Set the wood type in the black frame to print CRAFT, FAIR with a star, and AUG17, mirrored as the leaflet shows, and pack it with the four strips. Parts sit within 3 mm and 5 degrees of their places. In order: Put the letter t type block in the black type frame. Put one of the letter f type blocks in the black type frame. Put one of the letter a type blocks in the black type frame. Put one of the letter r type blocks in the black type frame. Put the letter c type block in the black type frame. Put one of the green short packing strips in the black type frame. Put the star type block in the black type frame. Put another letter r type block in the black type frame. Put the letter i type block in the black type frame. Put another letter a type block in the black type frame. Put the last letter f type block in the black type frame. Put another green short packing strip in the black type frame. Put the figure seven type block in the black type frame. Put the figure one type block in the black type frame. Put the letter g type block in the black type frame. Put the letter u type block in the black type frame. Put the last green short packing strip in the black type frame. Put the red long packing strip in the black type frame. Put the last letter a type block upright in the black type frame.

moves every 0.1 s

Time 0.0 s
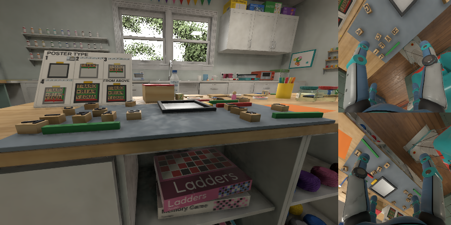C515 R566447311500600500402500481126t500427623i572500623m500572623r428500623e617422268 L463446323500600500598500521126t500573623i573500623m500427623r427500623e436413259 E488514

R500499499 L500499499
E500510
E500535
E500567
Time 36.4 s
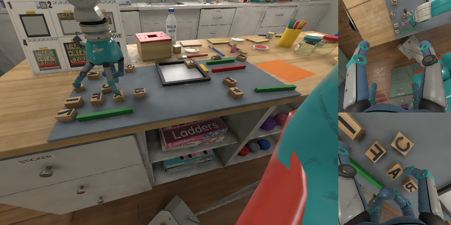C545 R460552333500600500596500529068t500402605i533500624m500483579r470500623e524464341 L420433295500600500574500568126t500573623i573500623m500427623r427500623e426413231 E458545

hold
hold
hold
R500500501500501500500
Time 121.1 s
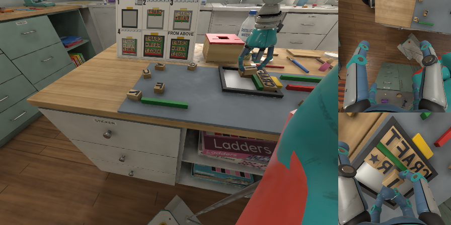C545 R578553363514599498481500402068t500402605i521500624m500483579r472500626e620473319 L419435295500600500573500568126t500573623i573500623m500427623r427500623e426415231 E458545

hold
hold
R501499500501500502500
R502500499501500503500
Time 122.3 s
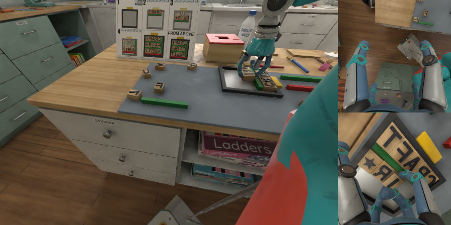C545 R579559363510600499481501402068t500402605i520500624m500483579r472500626e622477318 L419435294500600500573500568126t500573623i573500623m500427623r427500623e426415231 E458545

R501499501
R501498502
hold
R501499501
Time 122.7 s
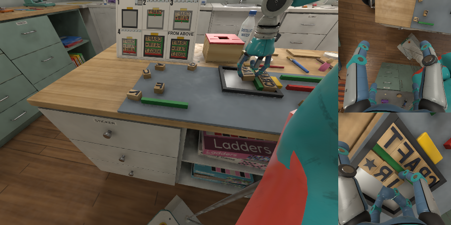C545 R579559363510599499481501402068t500402605i520500624m500483579r471500626e621477318 L419435294500600500573500568126t500573623i573500623m500427623r427500623e426415231 E458545

hold
hold
Ri504500500r495500500
Ri507500500r492500500
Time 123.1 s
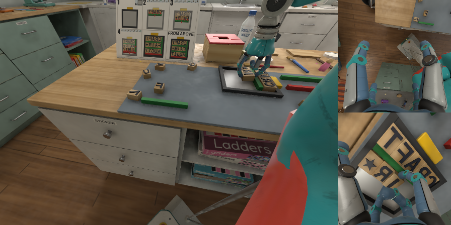C545 R579560363510600499481501402068t500402605i520500624m500483579r471500626e621477318 L419435294500600500573500568126t500573623i573500623m500427623r427500623e426415231 E458545

Ri510500500r490500500
Ri507500500r494500500
Ri501500500r500500499
Ri497500500r503500498
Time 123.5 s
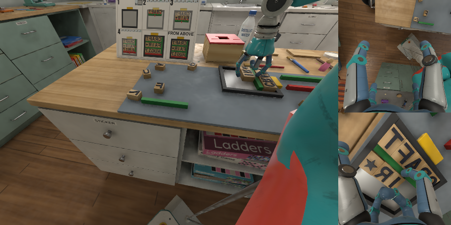C545 R579560364510600499481501402068t500402605i527500623m500483579r463500626e621477318 L419435294500600500573500568126t500573623i573500623m500427623r427500623e426415231 E458545

Ri494500500
Ri497500500
Rr500500499
Ri501500500
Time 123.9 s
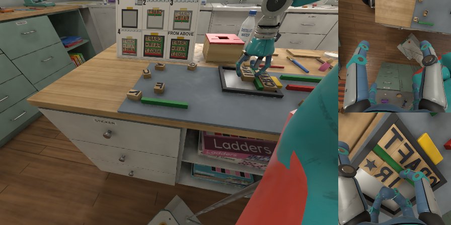C545 R579560364510599499481501402068t500402605i523500624m500483579r466500624e621477318 L419435294500600500573500568126t500573623i573500623m500427623r427500623e426415231 E458545

hold
hold
R500494499i501500500
R502489499500499501500
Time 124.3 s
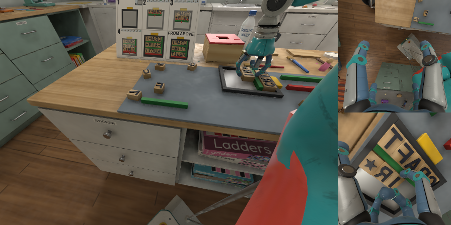C545 R579559364510600499481501402068t500402605i524500624m500483579r466500624e622476318 L419435295500600500573500568126t500573623i573500623m500427623r427500623e426415231 E458545

R510486499500494501500
R520485499500487501500r499500499
R535489498500476501500e517489478 Le500500499
R549495498501467502500e523501468 Le500500499
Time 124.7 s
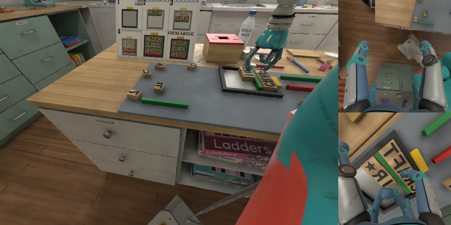C545 R588553363508600501502501400068t500402605i525500624m500483579r466500623e626469313 L419435294500600500573500568126t500573623i573500623m500427623r427500623e426415231 E458545

R559499498500463502500e523502465
R561499498500460501500e518502468 Le500500500
R560499497500459501500
R559499498499459501500
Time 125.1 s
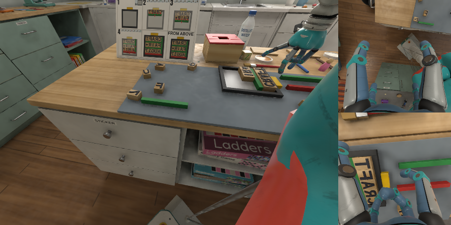C545 R614553363504600504557501418068t500402605i525500624m500483579r465500623e634471298 L419435295500600499573500568126t500573623i573500623m500427623r427500623e426415231 E458545

R559499499499460501500e507512482
R559500498499460501500e505519483
R558500497499460501500
R557500498499459500500
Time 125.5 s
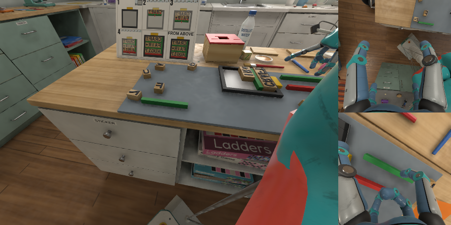C545 R640553362500600503594501465068t500402605i525500624m500483579r465500623e637477292 L419435294500600500573500568126t500573623i573500623m500427623r427500623e426415231 E458545

R555499499499461499500
R552499498499464499500
R540499499499472499500
R524500499499483499500
